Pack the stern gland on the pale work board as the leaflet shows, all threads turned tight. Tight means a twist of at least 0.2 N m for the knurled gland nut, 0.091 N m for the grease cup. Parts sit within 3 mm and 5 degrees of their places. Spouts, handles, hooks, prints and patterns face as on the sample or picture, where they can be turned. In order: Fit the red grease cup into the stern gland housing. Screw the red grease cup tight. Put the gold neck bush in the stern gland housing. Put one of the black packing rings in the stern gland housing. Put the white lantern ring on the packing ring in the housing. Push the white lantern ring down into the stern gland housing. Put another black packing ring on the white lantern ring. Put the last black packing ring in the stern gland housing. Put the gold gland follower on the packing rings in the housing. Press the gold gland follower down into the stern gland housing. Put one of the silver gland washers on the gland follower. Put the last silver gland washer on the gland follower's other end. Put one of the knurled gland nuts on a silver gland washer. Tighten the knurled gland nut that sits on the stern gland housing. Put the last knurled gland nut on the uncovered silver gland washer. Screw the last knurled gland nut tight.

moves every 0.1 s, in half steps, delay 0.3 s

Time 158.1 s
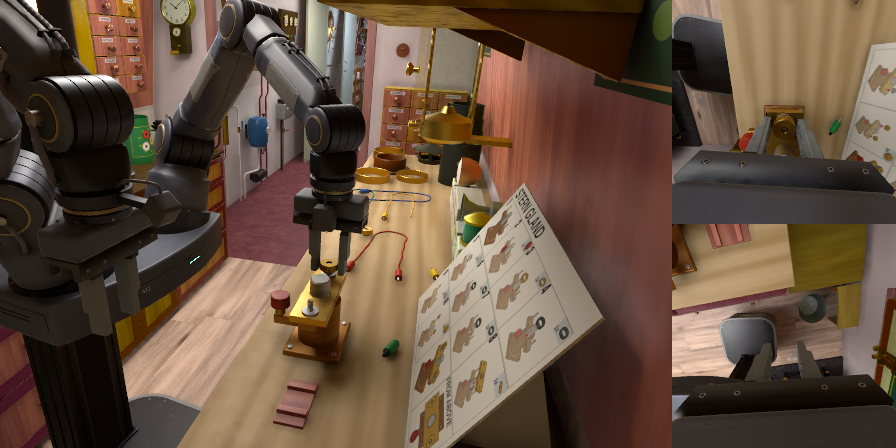C523 R443575357499600500470500405033e383476389 L502587414500600499598500482029e460494472

hold
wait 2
L499498502500544500500
L499498502500586500500e525508520
L499498502500608500500
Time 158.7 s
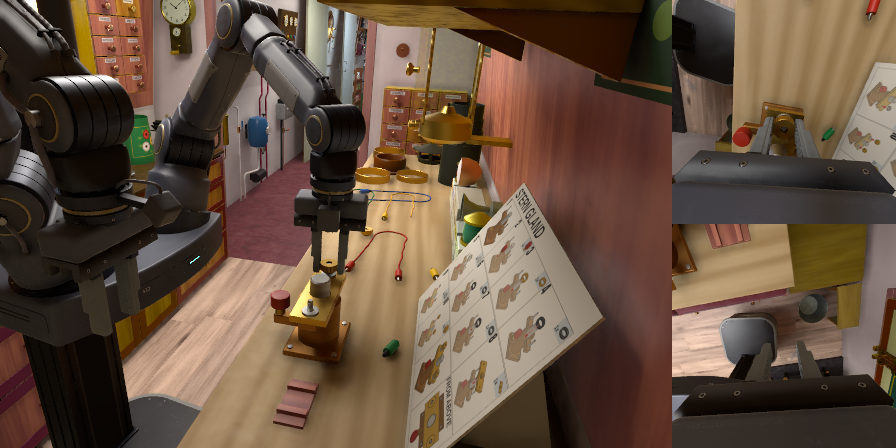C523 R443575357499600500470500405033e383476389 L502587414500600499599500487028e460494471

L499498502500610500500
L499498502500610500500
L499498502500610500500
L499498502500608500500
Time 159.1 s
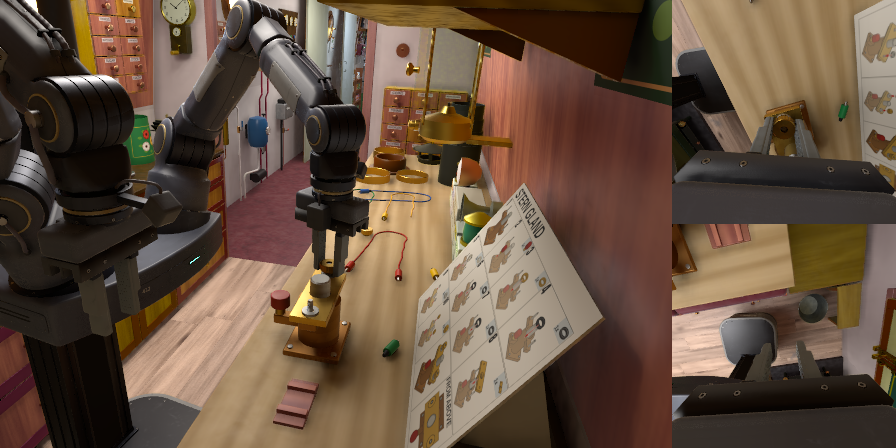C523 R443575357499600500470500405033e383476389 L502587414500600500570500429028e465496475

L499498502498608501500
L499498502498610501500
L499498502500610500500e528518519
L499498502500610500500
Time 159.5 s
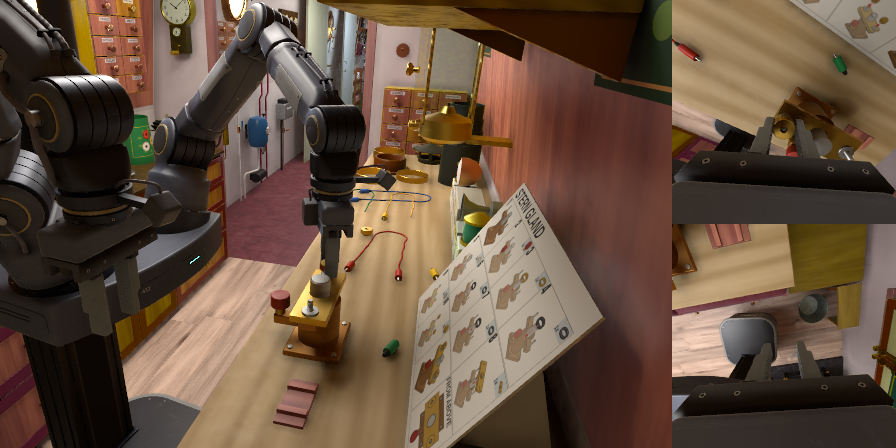C523 R443575357499600500470500405033e383476389 L502587414499600500490500400028e469498479

L499498502498608501500
L499498502500610500500
L499498502500608500500
L499498502500610500500
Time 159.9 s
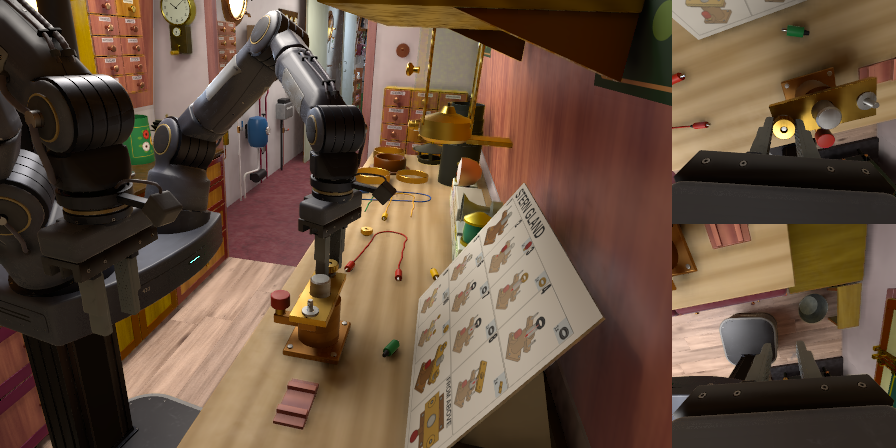C523 R443575357499600500470500405033e383476389 L502587414500600500429500429028e474501482

L499498502500608500500
L499498502500608500500
L499498502500608500500e522524512
L499498502500608500500
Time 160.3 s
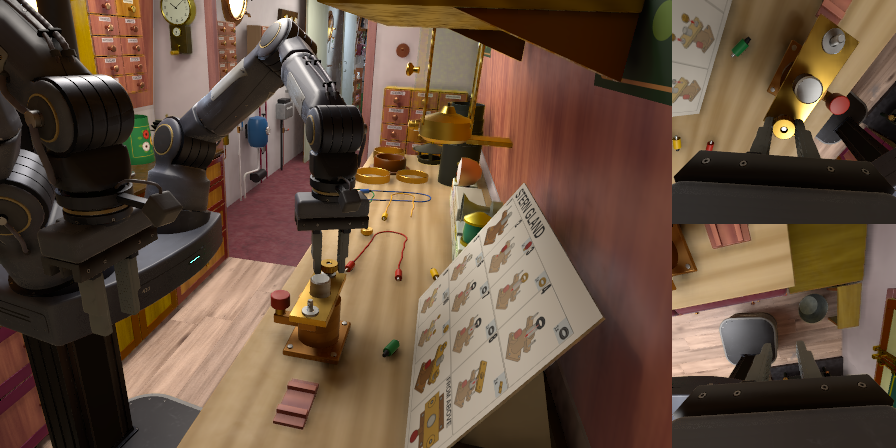C523 R443575357499600500470500405033e383476389 L503587414500600501400500499028e478504484

L499498502500608500500
L499498502500610500500
L499498502501608502500
L499498502501610502500
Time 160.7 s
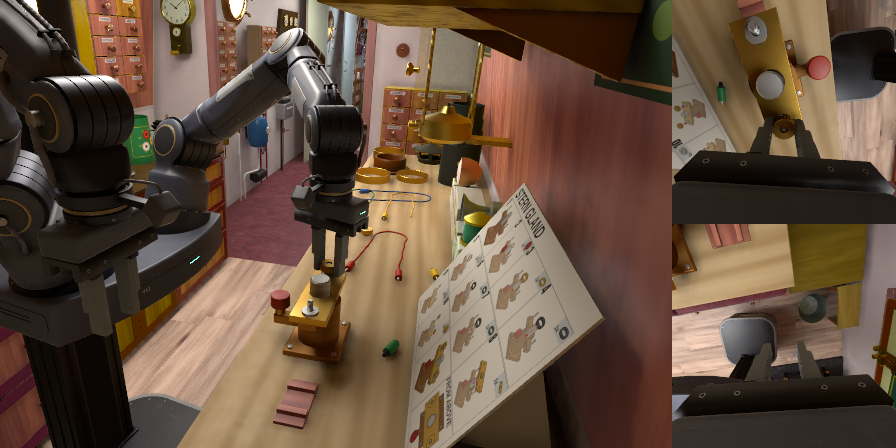C523 R443575357499600500470500405033e383476389 L503587414501600501428500570028e482508487

L499498502500610500500
L499498502500610500500e519526509
L499498502500606500510
L499498502500584500507
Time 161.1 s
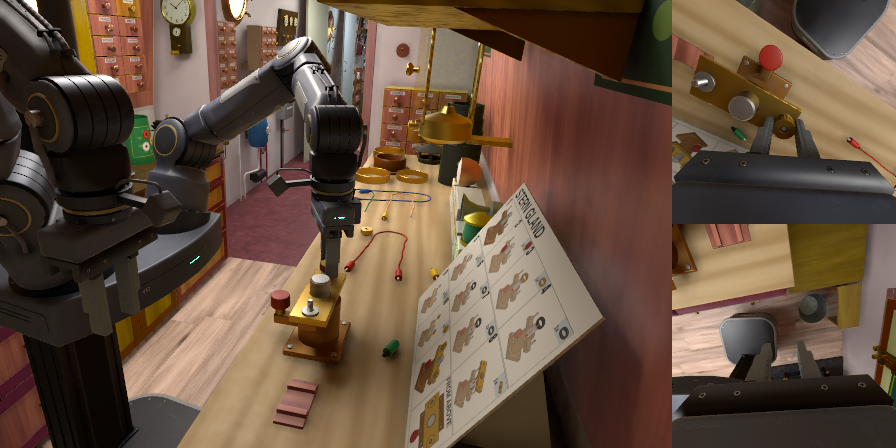C523 R443575357499600500470500405033e383476389 L503587414501600500497500600028e485512489

L499498502500552500500
L499498502500510500500
L499498502500474500500
L499498502500434500500
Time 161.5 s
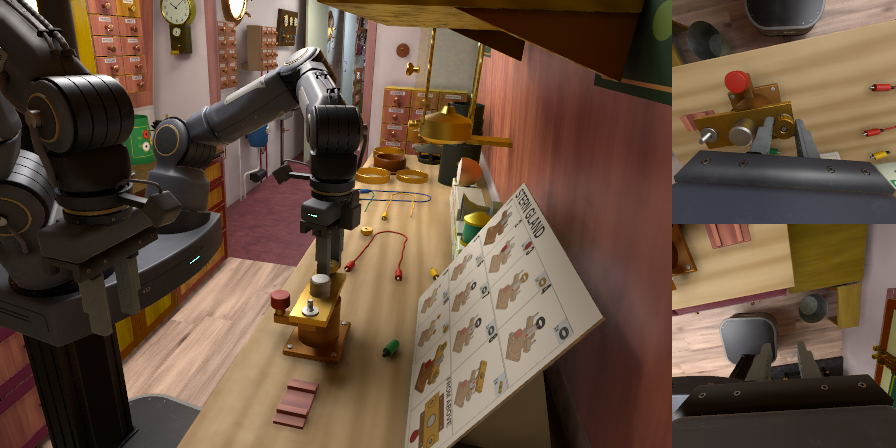C523 R443575357499600500470500405033e383476389 L503587414501600500553500585035e488516490

L496498501500404500500
L498498501500388500500e489484491
L499498502500386500500
L499500502500386500500
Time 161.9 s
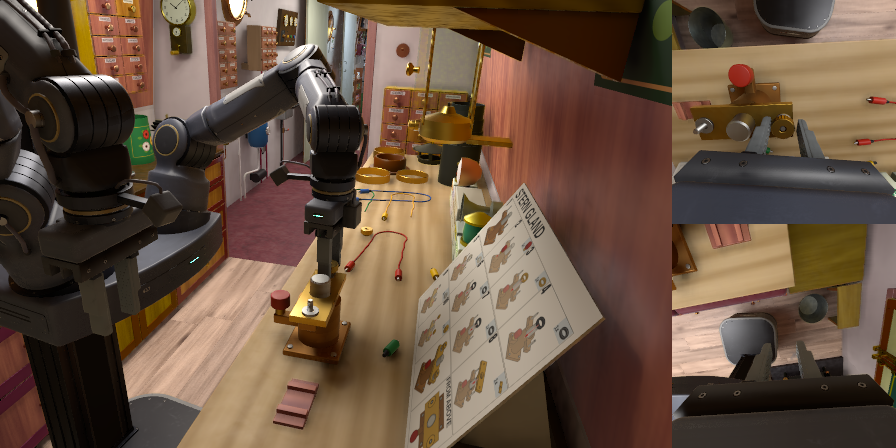C523 R443575357499600500470500405033e383476389 L503587414500600500515500599035e486513489

L499500502500386500500
L498498501500384500500
L498498501500384500500e484484488
L499498502500384500500
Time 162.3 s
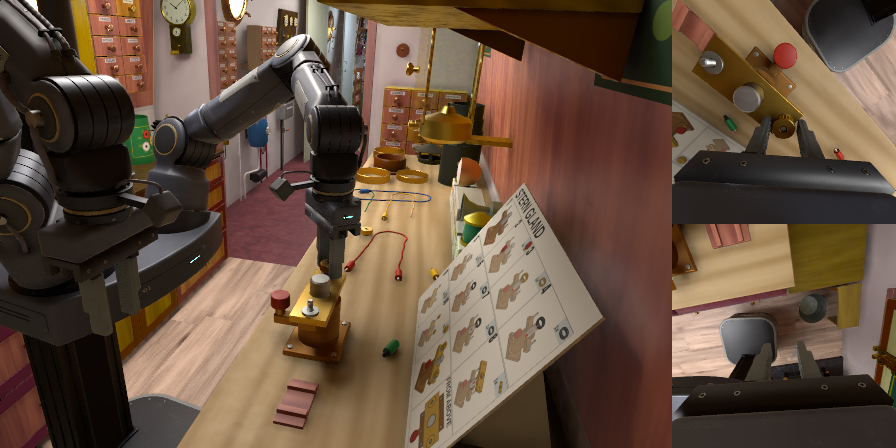C523 R443575357499600500470500405033e383476389 L503587414500600501439500579035e483509487

L499498502500386500500
L499498502500384500500
L498498501500386500500
L499498502500386500500e484488488
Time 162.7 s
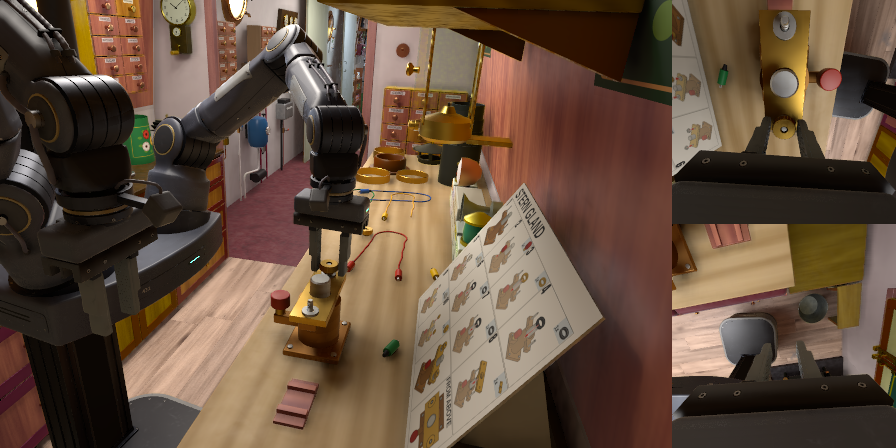C523 R443575357499600500470500405033e383476389 L503587414500600500400500508035e479505485

L499498502500384500500
L499500502500386500500
L498498501500386500500
L496498501500386500500
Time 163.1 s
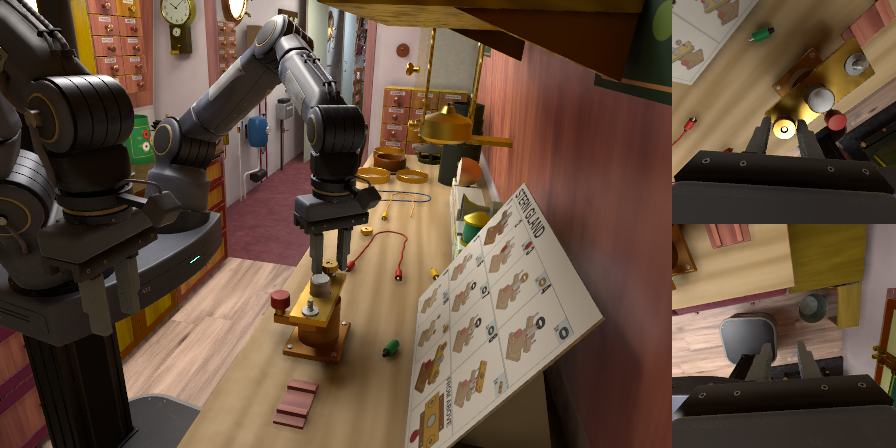C523 R443575357499600500470500405033e383476389 L503587414499600500426500433035e475502482

L499498502500386500500
L499498502500384500500
L501498502500386500500e481490485
L499498502500386500500
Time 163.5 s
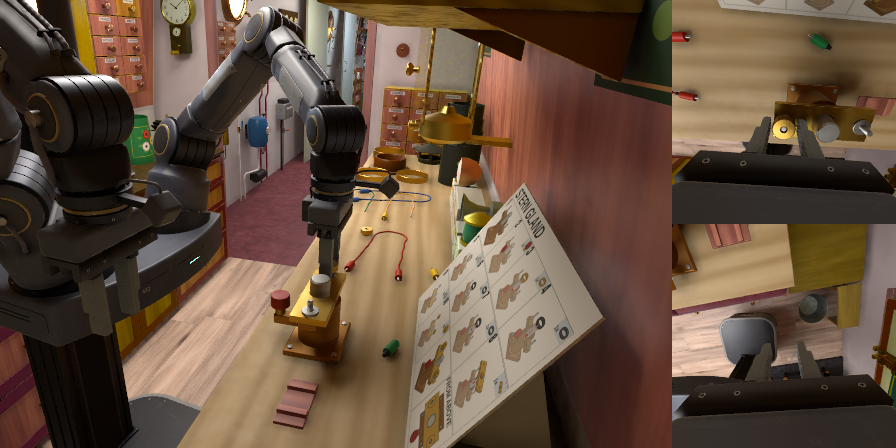C523 R443575357499600500470500405033e383476389 L502587414499600500498500400035e470498479

L499500502500384500500
L498498501500384500500
L498498501499390498489
L499498502499414498500
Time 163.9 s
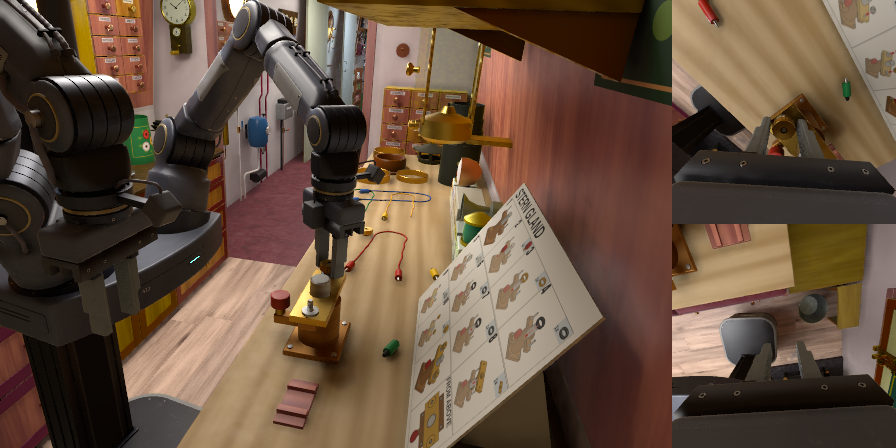C523 R443575357499600500470500405033e383476389 L503587414499600500572500430035e465496475

L499498502500444500500
L499498502500472500500
hold
hold
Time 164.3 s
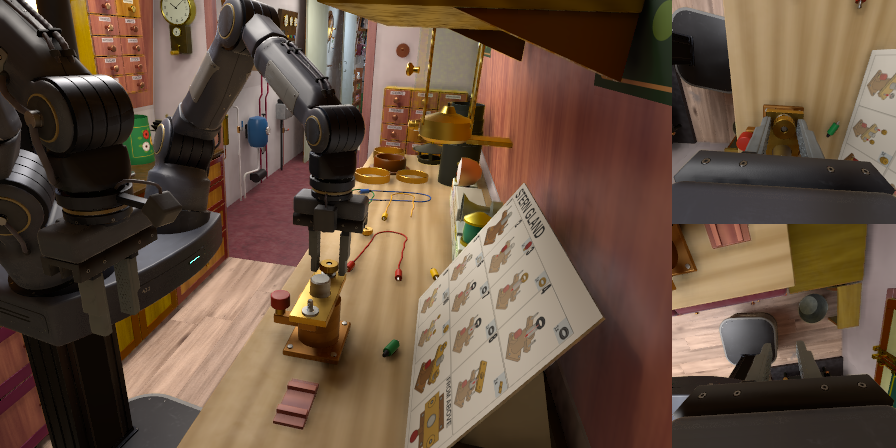C523 R442575357499600500470500405033e383476389 L503587414500600499599500485028e460494472

hold
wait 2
L499500502500544500500e518506511
L499500502500588500500
L499500502500610500500
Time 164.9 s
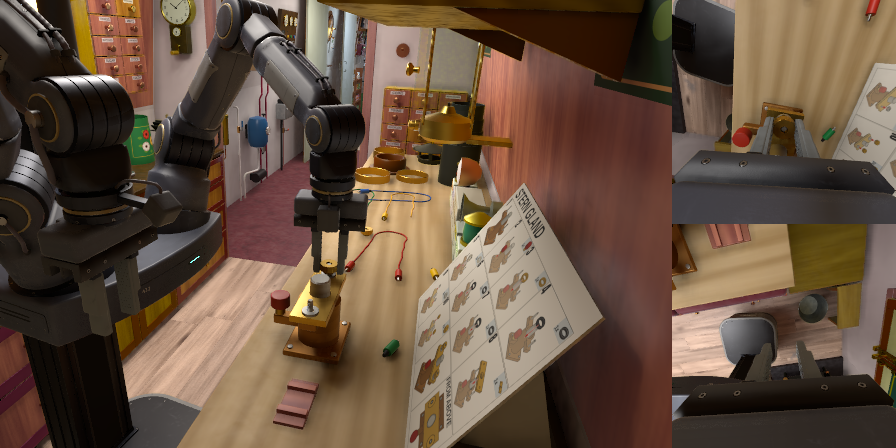C523 R443575357499600500470500405033e383476389 L503587414500600500599500489028e460494471

L499500502500610500500
L499500502500608500500
L499500502500610500500
L499500502500608500500
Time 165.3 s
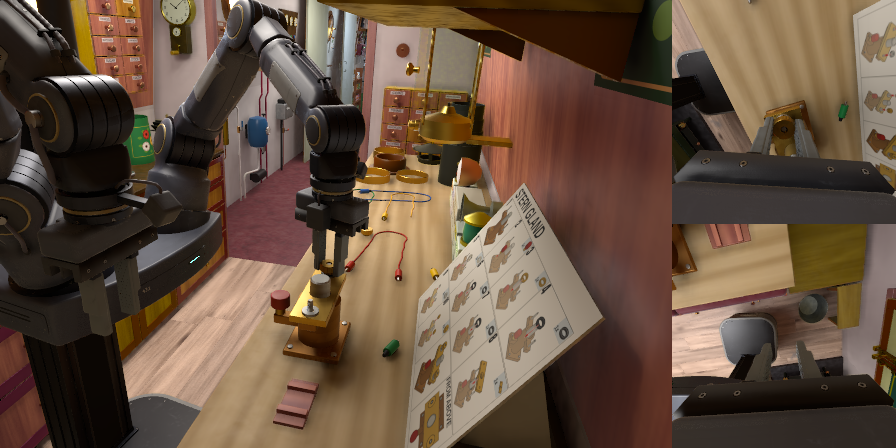C523 R443575357499600500470500405033e383476389 L503587414500600500571500429028e465496475

L499500502500608500500
L499500502500610500500e528518519
L499500502501610502500
L499500502501610502500
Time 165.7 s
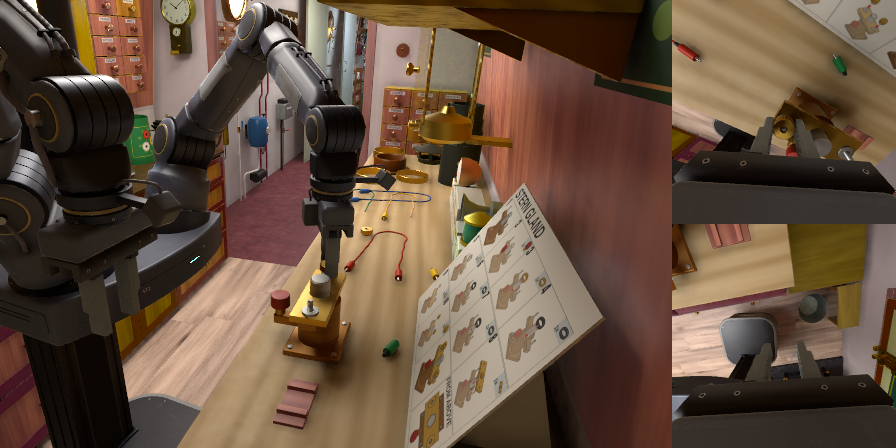C523 R443575357499600500470500405033e383476389 L503587414500600500500500400028e470498479

L499500502500608500500
L499500502500610500500
L499500502500610500500
L499500502500608500500
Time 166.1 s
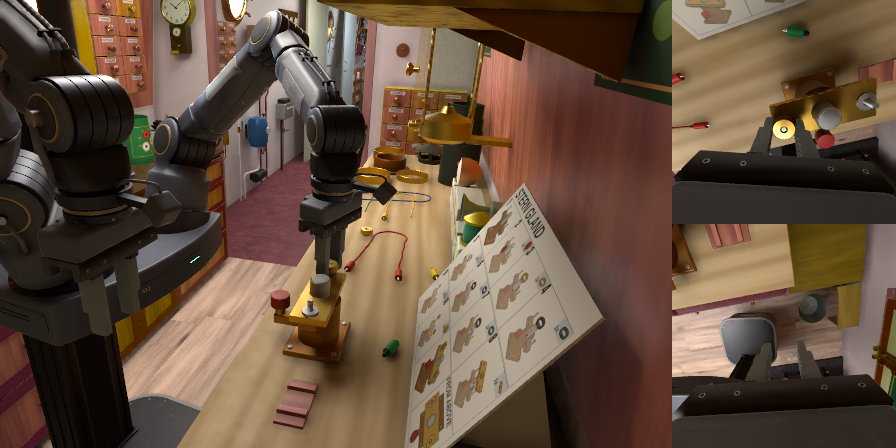C523 R443575357499600500470500405033e383476389 L503587414500600500430500428028e474501482

L499500502500608500500
L499500502500610500500e523524514
L499500502500608500500
L499500502500610500500
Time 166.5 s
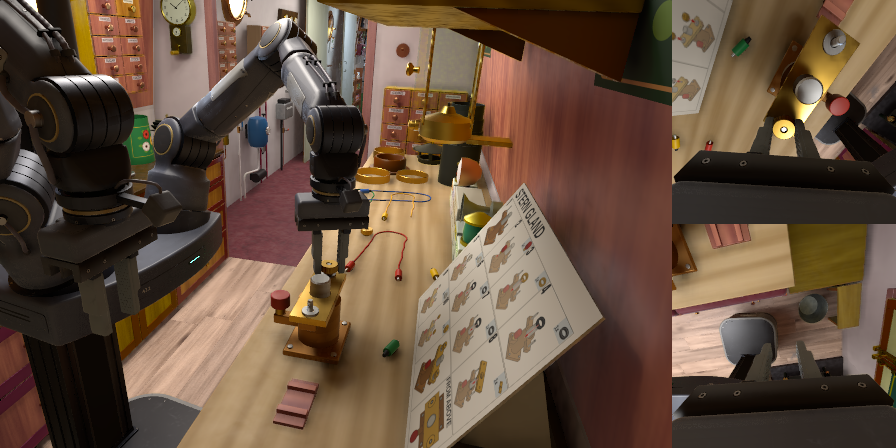C523 R443575357500600500470500405033e383476389 L503587414500600501400500499028e478504484

L499500502500608500500
L499500502500612500500
L499500502500610500500
L499500502500610500500e520524511
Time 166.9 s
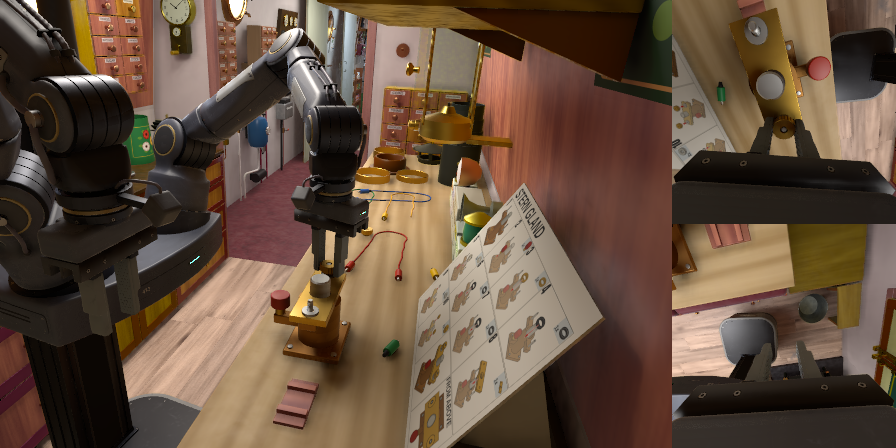C523 R443575357499600500470500405033e383476389 L502587414500600501428500569028e482509487

L499500502500610500500
L499500502500610500500
L499500502500606500510
L499500502500582500507
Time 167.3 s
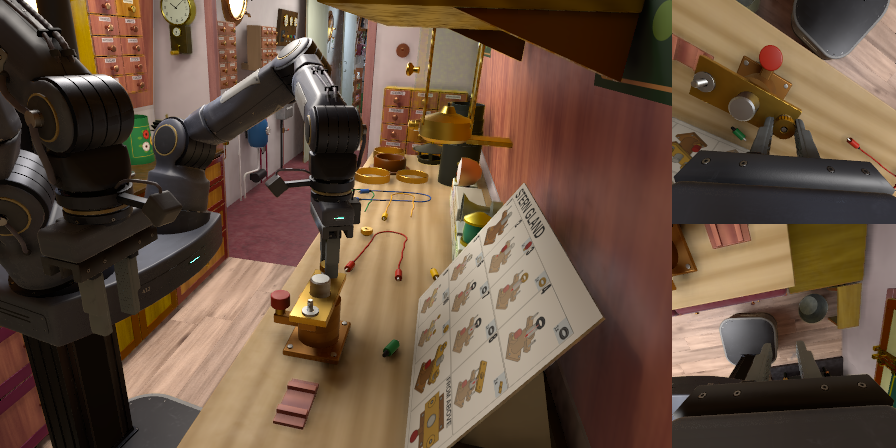C523 R443575357500600500470500405033e383476389 L502587414501600500507500600028e486513489

L499500502500552500500
L499500502500512500500
L499498502500474500500
L498498501500432500500e496494495
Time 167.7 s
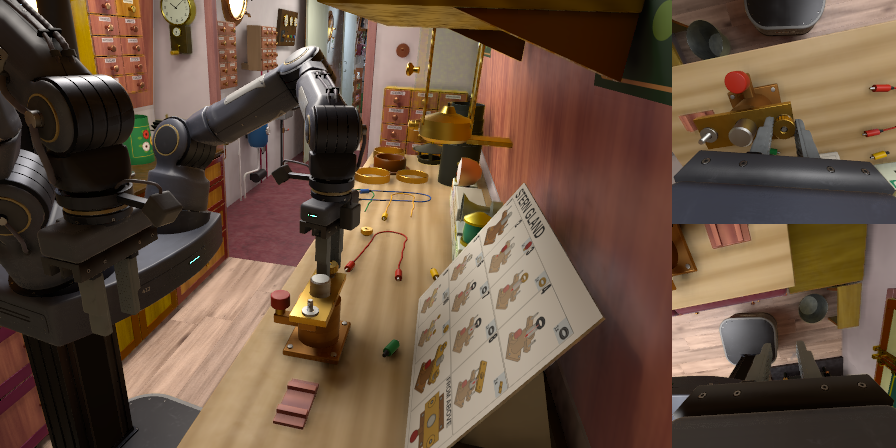C523 R443575357499600500470500405033e383476389 L503587414501600500553500585036e488515490

L498498501500404500500
L498498501500388500500
L501498502500384500500
L499498502500382500500
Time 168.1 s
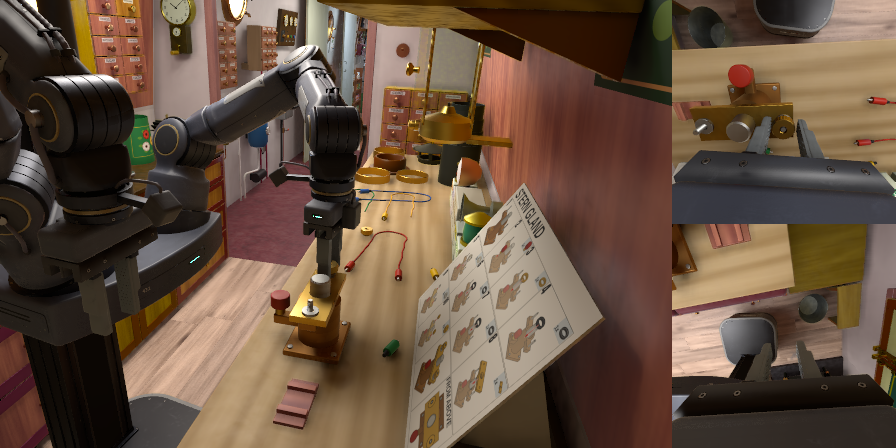C523 R443575357499600500470500405033e383476389 L502587414501600500516500599035e487514489

L499498502500384500500
L499498502500386500500e485486490
L499498502500386500500
L499498502500386500500
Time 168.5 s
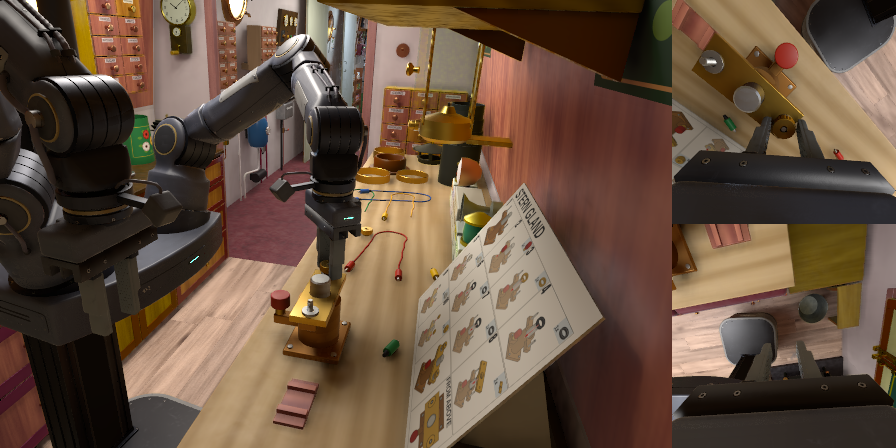C523 R443575357499600500470500405033e383476389 L503587414500600501438499579035e483509487

L498498501500384500500
L498498501500384500500
L499498502500384500500e484486488
L499498502500384500500
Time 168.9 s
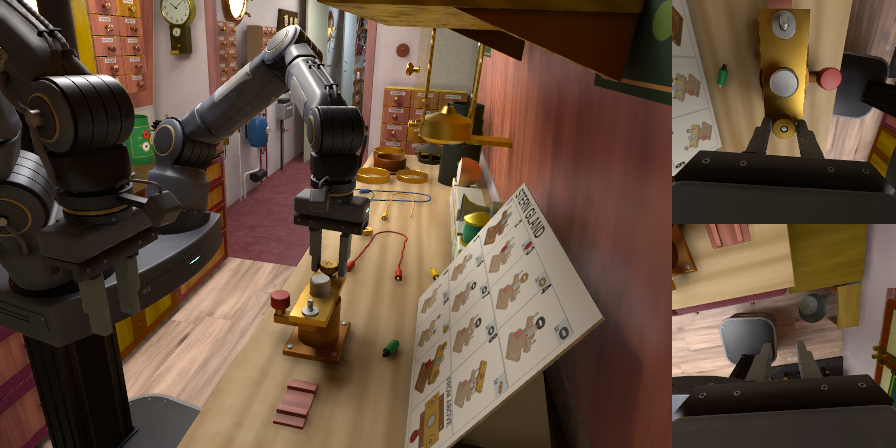C523 R443575357499600500470500405033e383476389 L503587414500600500400500509035e479505485

L499500502500386500500
L498498501500386500500
L499498502500384500500
L499498502500384500500
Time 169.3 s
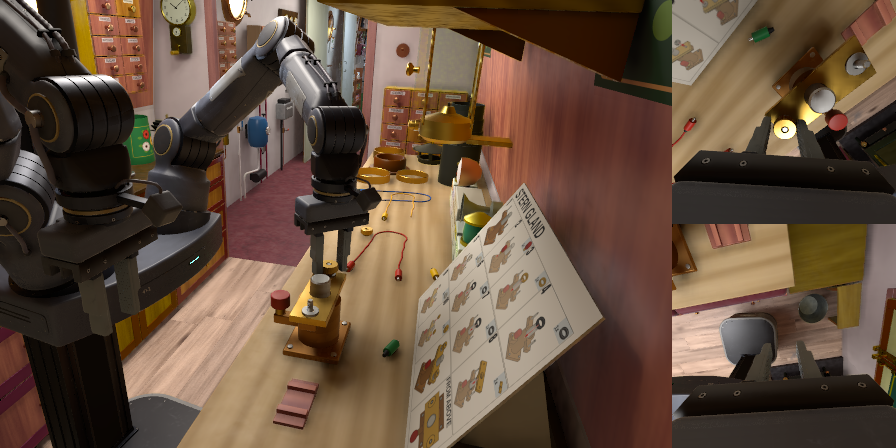C523 R443575357499600500470500405033e383476389 L503587414499600500426500433035e475502482

L498500501500386500500e483488484
L498498501500386500500
L499498502500386500500
L499498502500384500500
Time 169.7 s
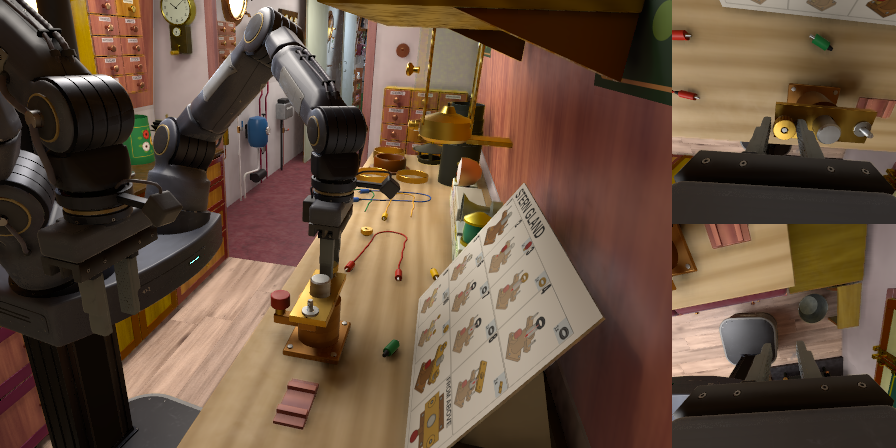C523 R443575357499600500470500405033e383476389 L503587414499600500498500400035e470499479

L499498502500384500500
L499498502500384500500
L499498502500392500485e480494483
L499498502500416500500
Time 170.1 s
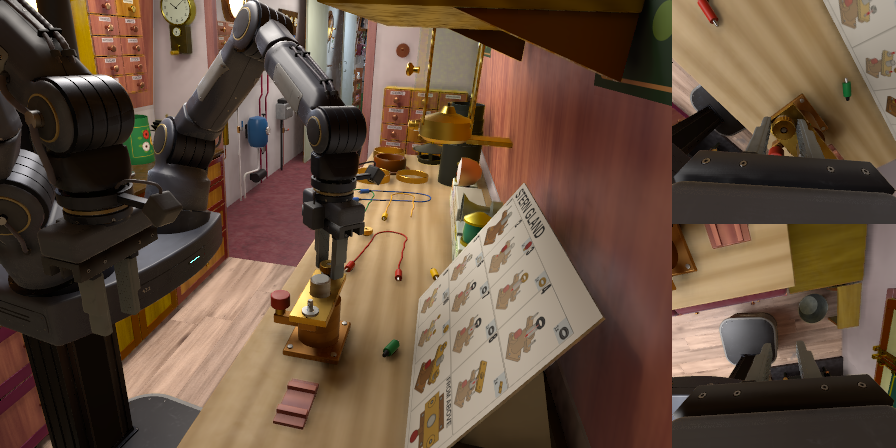C523 R443575357499600500470500405033e383476389 L503587414499600500572500431035e465496475

L499500502500446500500
L498500501499474498500
hold
hold
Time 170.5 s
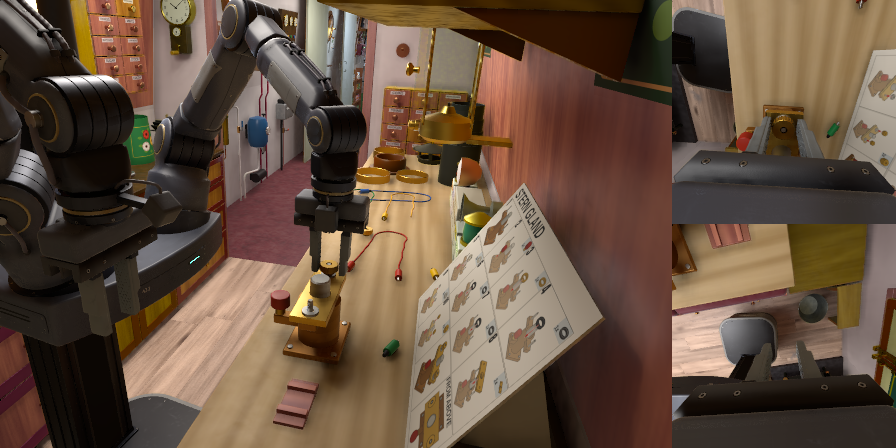C523 R443575357499600500470500405033e383476389 L503587414499600499599500485028e461495472

L500500500499500498500
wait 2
L500500500499544498500
L500500500499586498500
L498500501499608498500
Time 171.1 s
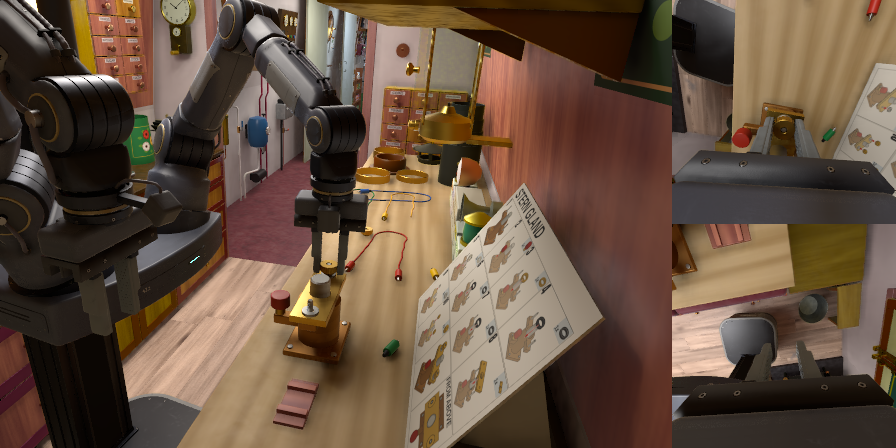C523 R443575357499600500470500405033e383476389 L503587414500600499599500489028e461495472

L498500501500610500500
L498500501500612500500
L498500501498610501500e530514523
L499500502498608501500
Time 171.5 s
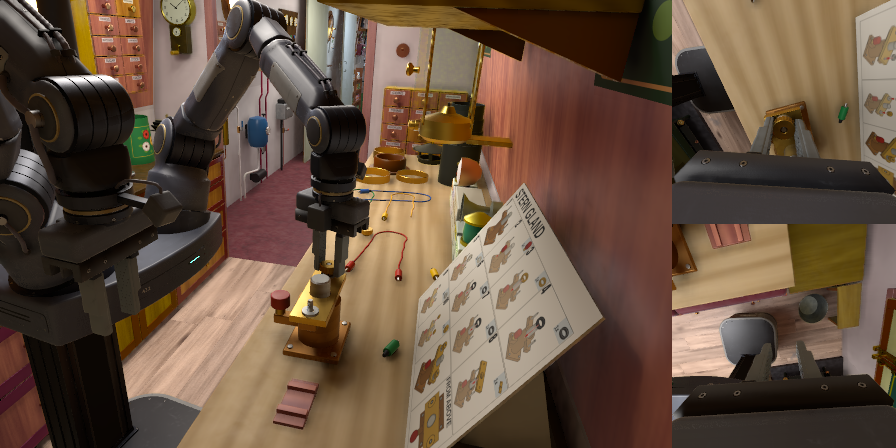C523 R443575357499600500470500405033e383476389 L503587414499600500571500430028e465496475

L499500502498608501500
L499500502498608501500
L497500503498610501500
L497500503498610501500
